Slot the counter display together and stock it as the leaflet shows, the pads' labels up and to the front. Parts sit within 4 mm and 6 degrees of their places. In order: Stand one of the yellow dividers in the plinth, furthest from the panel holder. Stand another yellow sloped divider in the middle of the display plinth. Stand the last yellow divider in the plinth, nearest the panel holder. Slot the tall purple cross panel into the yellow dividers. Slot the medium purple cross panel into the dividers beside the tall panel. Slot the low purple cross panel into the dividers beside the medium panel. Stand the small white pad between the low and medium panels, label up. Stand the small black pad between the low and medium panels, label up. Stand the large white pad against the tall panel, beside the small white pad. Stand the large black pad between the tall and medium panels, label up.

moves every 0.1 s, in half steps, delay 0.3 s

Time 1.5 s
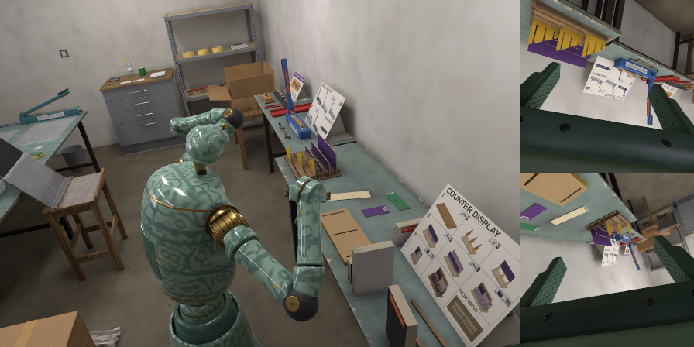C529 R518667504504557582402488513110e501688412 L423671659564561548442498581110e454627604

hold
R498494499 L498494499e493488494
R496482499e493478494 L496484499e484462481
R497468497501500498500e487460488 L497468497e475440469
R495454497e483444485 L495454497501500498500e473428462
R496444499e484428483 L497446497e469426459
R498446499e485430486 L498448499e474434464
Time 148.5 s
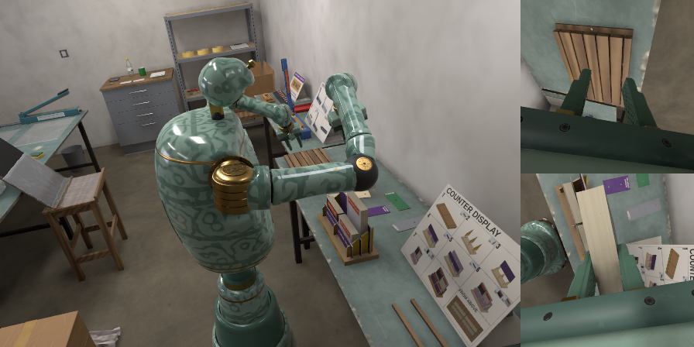C529 R559631527519594527596477514026e546616450 L518685639525592531403523508040e437610630

R486592574502498518500
R492610546502498512500e474550528
R498612518e486556500
R500606502e490558492
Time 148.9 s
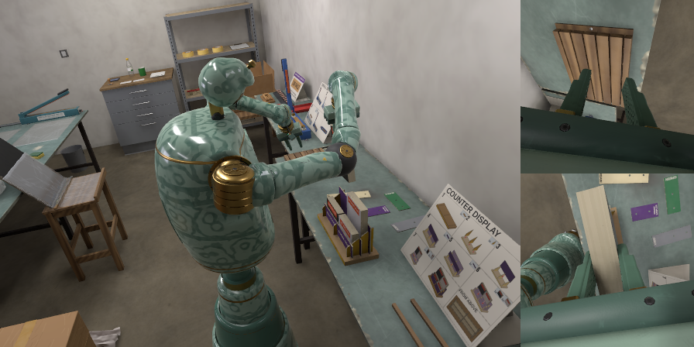C529 R554641554498595530598496518026e535621475 L518685639525592531403523508040e437610630

R500578496
R502548498500502502500
R502522498
hold
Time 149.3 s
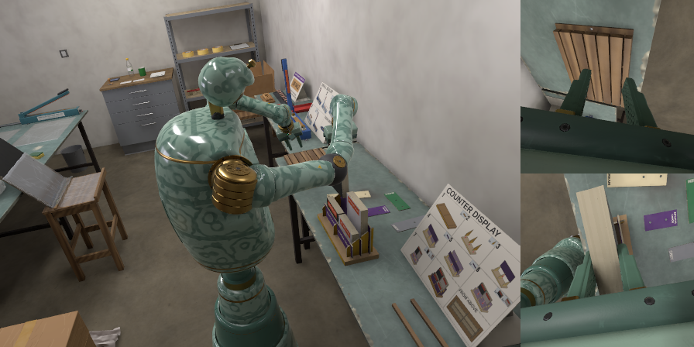C529 R553662558495595530598499519026e533630475 L518685639525592531403524508040e437610630

hold
hold
hold
hold
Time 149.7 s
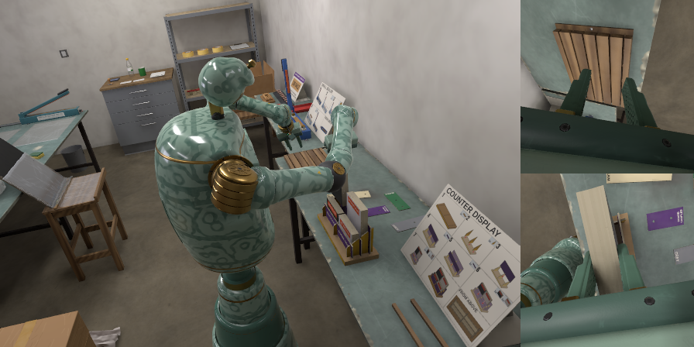C529 R553668558494595530598500518026e532633475 L518685639525592531403524508040e437610630

hold
hold
hold
R500496496
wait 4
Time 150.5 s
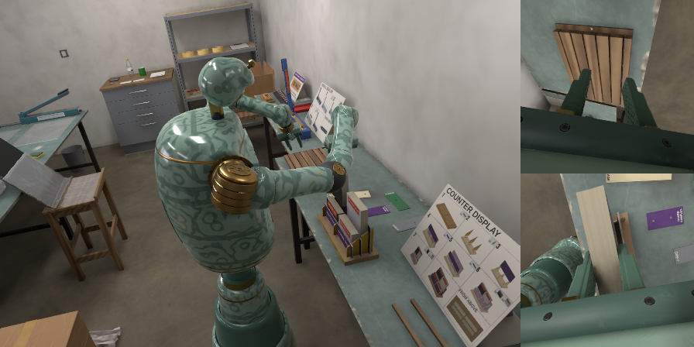C529 R553668557494595530598500518026e532633474 L518685639525592531403524508040e437610630

R500496496
R504496492
R506496488
R508496488502498500500
R506500492
R504504496
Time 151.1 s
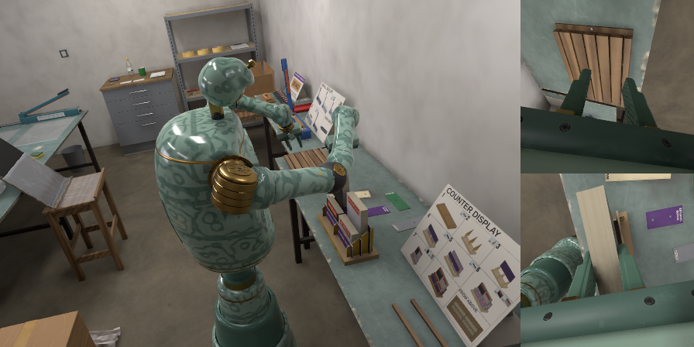C529 R554668556494595530598500518026e533634474 L518685639525592531403524508040e437610630

R502506498
R502508500
R500508500
R498508500
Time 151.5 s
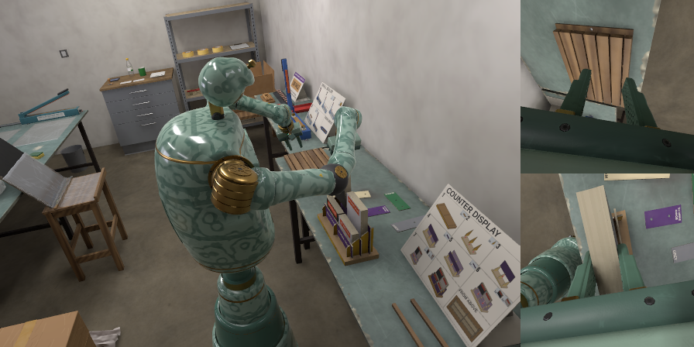C529 R555669555494595531598500519026e533635472 L518685639525592531403524508040e437610630

R498506502
R498504506
R498500508
R500500500502502500500
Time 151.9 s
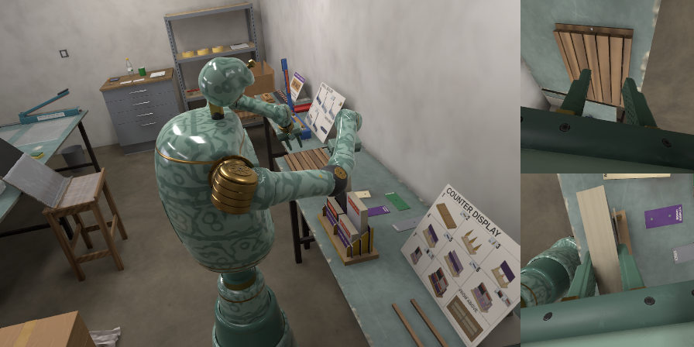C529 R555672555494595531598500519026e533635472 L518685639525592531403524508040e437610630

R500498492506502500500
R502500488508500500500
R502500488506500502500
R500500490506500502500
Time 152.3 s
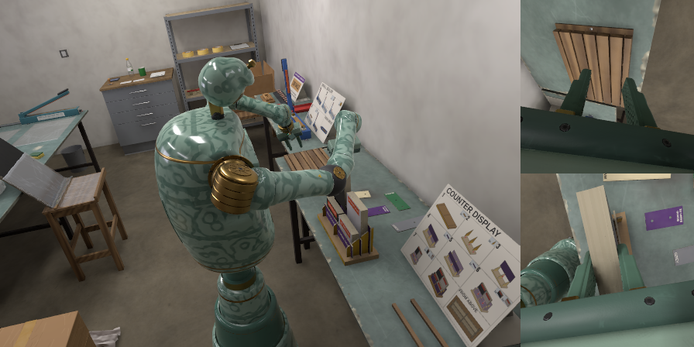C529 R555673556494595532598500518026e532636473 L518685639525592531403524508040e437610630

R502500492
R504502496
R504504498
R502506498
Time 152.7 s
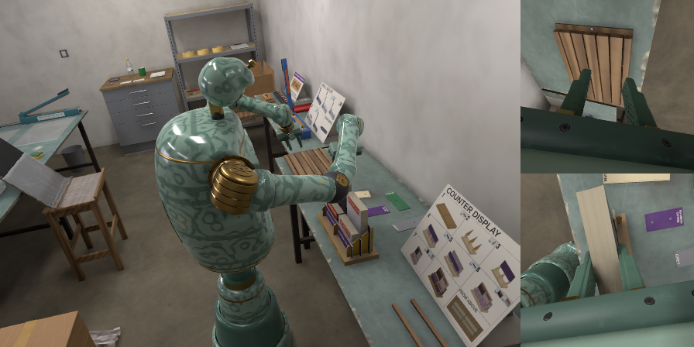C529 R556673554493593537598500518026e533640468 L518685639525592531403524508040e437610630

R500506498
R500506498
R498508498
R498508496502500500500
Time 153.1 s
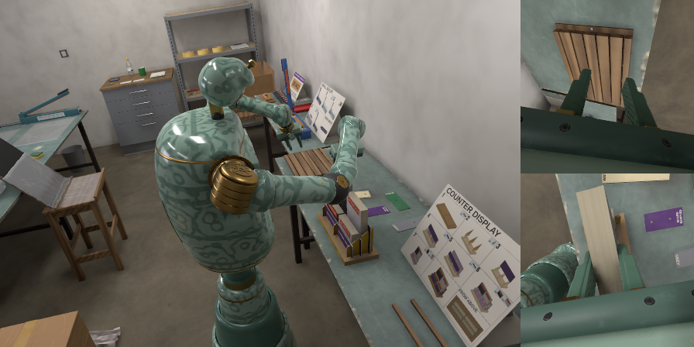C529 R556675554493593537598500518026e533640468 L518685639525592531403524508040e437610630

R500508496
R500506494504500500500
R500506492504500500500
R500504492506500500500
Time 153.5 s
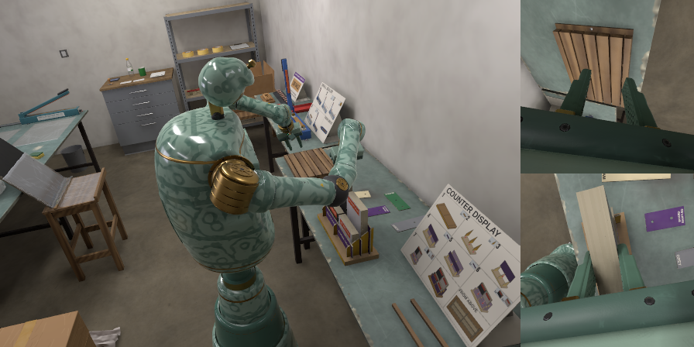C529 R556678554493593537598500518026e533642468 L518685639525592531403524508040e437610630

R500502492
hold
R498498498
hold
